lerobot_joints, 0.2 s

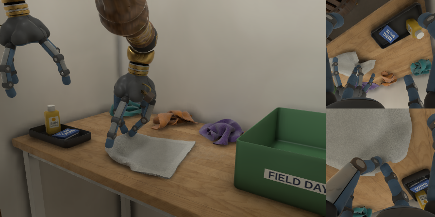R joints 0 -1 -28 82 10 -78 -74, 451 25 67, -3 19 -98, -19 96 19, 1, tips 0 -9 180, 116 0 177, 0 12 180, -115 0 177. L joints -37 -41 18 131 7 -80 -56, 317 251 226, 21 -1 -98, -17 99 -4, 180, tips 0 100 179, 99 0 179, 0 -99 179, -100 0 179. Torso joints 722. Base. Camera -181 -481 339, 83 50 -25, 52 -86 0
{"right_j1.pos": -0.3, "right_j2.pos": -1.3, "right_j3.pos": -28.1, "right_j4.pos": 82.0, "right_j5.pos": 10.0, "right_j6.pos": -77.5, "right_j7.pos": -74.3, "right_grip.pos": 1, "right_thumb_x.pos": 0.0, "right_thumb_y.pos": -9.1, "right_thumb_z.pos": 180.4, "right_index_x.pos": 115.6, "right_index_y.pos": -0.1, "right_index_z.pos": 177.0, "right_middle_x.pos": 0.4, "right_middle_y.pos": 11.9, "right_middle_z.pos": 180.4, "right_ring_x.pos": -115.4, "right_ring_y.pos": 0.1, "right_ring_z.pos": 177.2, "left_j1.pos": -37.2, "left_j2.pos": -41.4, "left_j3.pos": 17.7, "left_j4.pos": 130.8, "left_j5.pos": 7.0, "left_j6.pos": -79.7, "left_j7.pos": -55.9, "left_grip.pos": 92, "left_thumb_x.pos": 0.0, "left_thumb_y.pos": 100.0, "left_thumb_z.pos": 179.1, "left_index_x.pos": 99.3, "left_index_y.pos": 0.2, "left_index_z.pos": 178.8, "left_middle_x.pos": 0.0, "left_middle_y.pos": -99.4, "left_middle_z.pos": 178.8, "left_ring_x.pos": -99.9, "left_ring_y.pos": 0.1, "left_ring_z.pos": 178.7, "t1.pos": 722.2, "forward.pos": 0.0, "left.pos": 0.0, "turn_left.pos": 0.0}

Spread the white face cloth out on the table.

{"right_j1.pos": 1.2, "right_j2.pos": -2.3, "right_j3.pos": -26.4, "right_j4.pos": 83.8, "right_j5.pos": 12.4, "right_j6.pos": -78.4, "right_j7.pos": -77.9, "right_grip.pos": 0, "right_thumb_x.pos": 0.0, "right_thumb_y.pos": 1.8, "right_thumb_z.pos": 174.3, "right_index_x.pos": 115.2, "right_index_y.pos": -0.1, "right_index_z.pos": 177.2, "right_middle_x.pos": 0.4, "right_middle_y.pos": -3.8, "right_middle_z.pos": 171.8, "right_ring_x.pos": -116.1, "right_ring_y.pos": 0.1, "right_ring_z.pos": 176.9, "left_j1.pos": -37.2, "left_j2.pos": -41.4, "left_j3.pos": 17.7, "left_j4.pos": 130.8, "left_j5.pos": 7.0, "left_j6.pos": -79.7, "left_j7.pos": -55.9, "left_grip.pos": 92, "left_thumb_x.pos": 0.0, "left_thumb_y.pos": 99.8, "left_thumb_z.pos": 179.1, "left_index_x.pos": 99.7, "left_index_y.pos": 0.3, "left_index_z.pos": 178.7, "left_middle_x.pos": 0.0, "left_middle_y.pos": -99.6, "left_middle_z.pos": 178.6, "left_ring_x.pos": -99.8, "left_ring_y.pos": 0.2, "left_ring_z.pos": 178.9, "t1.pos": 722.2, "forward.pos": 0.0, "left.pos": 0.2, "turn_left.pos": 0.0}
